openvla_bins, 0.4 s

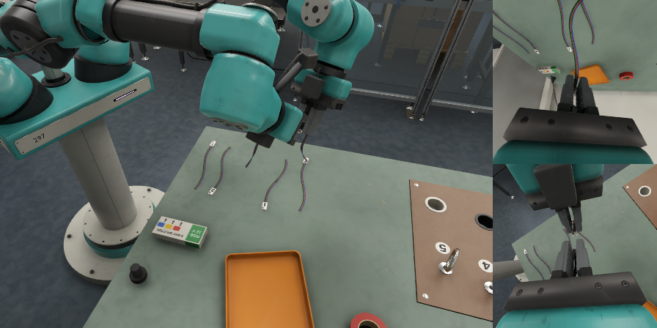R 73 -67 609, 46 12 88, 77 45 -46, 9. L 116 -75 671, -31 89 33, 76 44 -47, 9. Camera 1400, -1 -72 -70

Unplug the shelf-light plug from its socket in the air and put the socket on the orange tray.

127 128 126 128 128 128 0 128 128 128 128 128 128 1
